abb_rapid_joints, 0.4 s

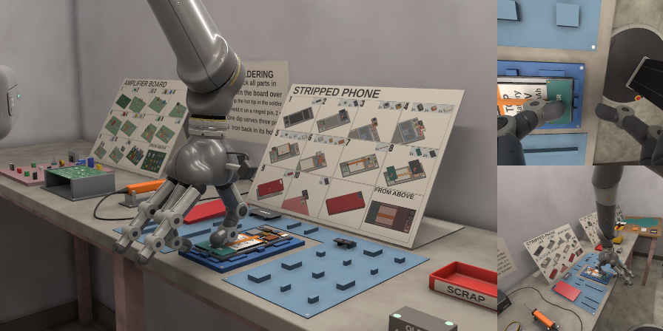R joints -55 52 -42 129 59 40 105, 414 101 25, -9 -3 -100, -92 -38 9, 40, tips 0 -33 159, 30 125 156, 0 30 160, -30 125 157. Torso joints 829. Base. Camera 204 -671 308, 35 92 -19, 94 -35 0
MoveAbsJ [-55.0,52.2,-41.8,128.6,59.0,40.5,104.8], vmax, fine, tool0;
g_MoveTo 39.6;
Set_thumb [0.0,-32.6,158.8];
Set_index [30.3,125.2,156.4];
Set_middle [0.0,30.4,160.0];
Set_ring [-30.3,124.6,156.9];
Set_torso [829.5];
Set_base [0.0,0.0,0.0];

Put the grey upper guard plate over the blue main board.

MoveAbsJ [-59.9,53.1,-46.3,120.6,47.5,49.4,115.7], vmax, fine, tool0;
g_MoveTo 42.4;
Set_thumb [0.0,-33.9,158.2];
Set_index [30.3,125.3,156.1];
Set_middle [0.0,31.3,159.9];
Set_ring [-30.3,123.8,157.2];
Set_base [0.1,0.0,0.0];
